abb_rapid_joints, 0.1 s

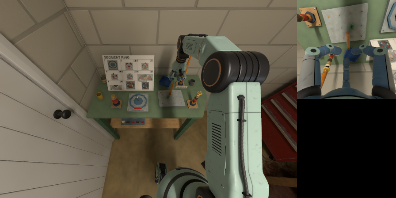R joints -12 41 63 -1 69 -53, 605 125 208, 0 0 -100, 42 91 0, 28, tips 0 -22 132, 19 11 133, -19 11 133. Torso joints 292. Base. Camera 42 223 713, 57 10 -82, 18 -98 0
MoveAbsJ [-11.7,40.7,63.3,-1.5,69.4,-53.2], vmax, fine, tool0;
g_MoveTo 27.5;
Set_thumb [0.0,-21.8,132.5];
Set_index [18.9,11.0,132.6];
Set_middle [-18.8,10.6,132.5];
Set_torso [292.3];
Set_base [0.0,0.0,0.0];

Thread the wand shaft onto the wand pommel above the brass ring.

MoveAbsJ [-12.1,41.5,62.8,-1.4,69.0,-52.6], vmax, fine, tool0;
g_MoveTo 27.7;
Set_thumb [0.0,-21.6,132.4];
Set_index [18.8,11.1,132.5];
Set_middle [-19.0,10.5,132.6];
